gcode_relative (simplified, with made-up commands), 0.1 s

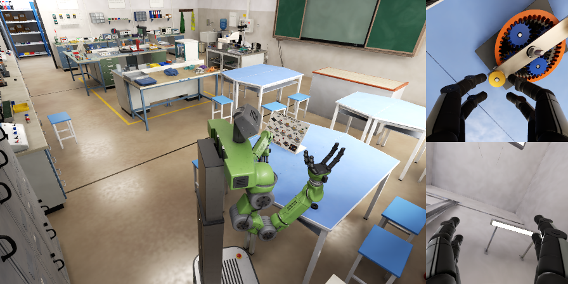R 325 -238 693, -8 -8 99, -99 -8 -9, 126, tips 18 -74 147, 18 74 147, -18 74 147, -18 -74 147. L 427 511 87, 0 0 -100, 18 98 0, 37, tips 19 26 147, 18 -26 147, -18 -26 146, -18 26 146. Base. Camera -294 -953 1233, 17 84 -51, 98 -20 0

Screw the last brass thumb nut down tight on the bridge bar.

T2 G91 G1 X-0.7 Y2.8 Z-0.2 A-0.3 B0.0 C11.8 S36.7
